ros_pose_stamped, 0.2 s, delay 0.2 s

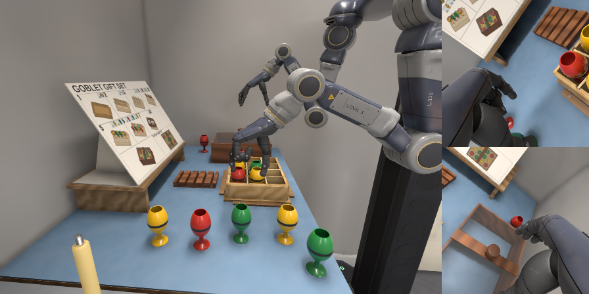R 383 -277 253, 0 0 -100, 100 0 0, 96, tips 15 -12 123, 21 106 124, 4 106 125, -13 107 122, -28 104 102. L 421 206 143, 4 13 -99, -97 26 -1, 40, tips 15 -8 125, 15 -84 125, 7 -43 74, -10 -40 66, -21 -39 60. Base. Camera 440 719 364, 9 -95 -30, -100 -9 -1
right_pose: {position: {x: 0.3834, y: -0.2767, z: 0.2531}, orientation: {x: 0.707, y: 0.707, z: -0.002, w: 0.000}}
right_gripper: {position: 0.0960}
right_thumb: {thumb_x: 0.0149, thumb_y: -0.0121, thumb_z: 0.1231}
right_index: {index_x: 0.0211, index_y: 0.1057, index_z: 0.1242}
right_middle: {middle_x: 0.0039, middle_y: 0.1063, middle_z: 0.1253}
right_ring: {ring_x: -0.0126, ring_y: 0.1067, ring_z: 0.1216}
right_little: {little_x: -0.0282, little_y: 0.1044, little_z: 0.1022}
left_pose: {position: {x: 0.4213, y: 0.2065, z: 0.1426}, orientation: {x: -0.608, y: 0.791, z: 0.041, w: 0.057}}
left_gripper: {position: 0.0405}
left_thumb: {thumb_x: 0.0147, thumb_y: -0.0084, thumb_z: 0.1246}
left_index: {index_x: 0.0153, index_y: -0.0845, index_z: 0.1255}
left_middle: {middle_x: 0.0066, middle_y: -0.0434, middle_z: 0.0741}
left_ring: {ring_x: -0.0097, ring_y: -0.0404, ring_z: 0.0658}
left_little: {little_x: -0.0213, little_y: -0.0389, little_z: 0.0596}
base: {forward: 0.0000, left: 0.0000, turn_left: 0.000}

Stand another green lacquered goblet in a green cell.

right_pose: {position: {x: 0.3834, y: -0.2765, z: 0.2532}, orientation: {x: 0.707, y: 0.707, z: -0.002, w: 0.000}}
right_thumb: {thumb_x: 0.0149, thumb_y: -0.0120, thumb_z: 0.1231}
left_pose: {position: {x: 0.4353, y: 0.2855, z: 0.1329}, orientation: {x: -0.698, y: 0.712, z: 0.049, w: 0.052}}
left_thumb: {thumb_x: 0.0146, thumb_y: -0.0086, thumb_z: 0.1246}
left_index: {index_x: 0.0153, index_y: -0.0847, index_z: 0.1255}
left_middle: {middle_x: 0.0066, middle_y: -0.0434, middle_z: 0.0742}
left_ring: {ring_x: -0.0098, ring_y: -0.0404, ring_z: 0.0654}
left_little: {little_x: -0.0209, little_y: -0.0387, little_z: 0.0598}
base: {forward: -0.0002, left: 0.0001, turn_left: 0.000}
